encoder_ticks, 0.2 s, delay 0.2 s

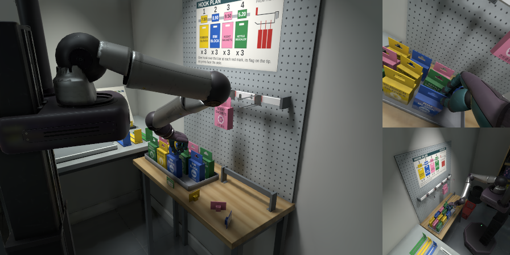R joints 3 105 56 104 15 -67 -56, 403 357 137, 5 22 -97, 97 22 10, 0, tips 15 38 125, 24 52 126, 7 52 126, -10 40 66, -22 39 60. Torso joints 913. Base. Camera 84 -668 606, 34 89 -31, 93 -35 0
2084,3243,2683,3228,2223,1284,1413,0,15,38,125,24,52,126,7,52,126,-10,40,66,-22,39,60,913,0,0,2048

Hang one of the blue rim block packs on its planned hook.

2089,3227,2695,3247,2240,1275,1404,0,18,57,116,21,41,122,5,43,120,-10,40,62,-21,39,57,913,0,0,2048
